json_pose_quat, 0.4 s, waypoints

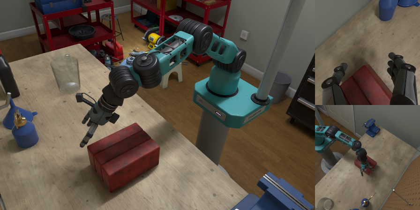R 751 24 143, 52 -23 -82, -59 -79 -14, 90, tips 0 -53 122, 19 51 123, 0 51 123, -19 51 123. Camera 955 619 773, -49 -59 -64, -79 61 4
{"arm": {"position": [0.751, 0.024, 0.143], "rotation": [0.025, 0.900, -0.320, 0.296], "gripper": 0.090, "thumb": [0.000, -0.053, 0.122], "index": [0.019, 0.051, 0.123], "middle": [0.000, 0.051, 0.123], "ring": [-0.019, 0.051, 0.123]}}

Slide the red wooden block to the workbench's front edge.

{"arm": {"position": [0.765, 0.016, 0.133], "rotation": [0.024, 0.899, -0.315, 0.303], "gripper": 0.089, "thumb": [0.000, -0.052, 0.122], "index": [0.019, 0.052, 0.124], "middle": [0.000, 0.052, 0.124], "ring": [-0.019, 0.052, 0.124]}}
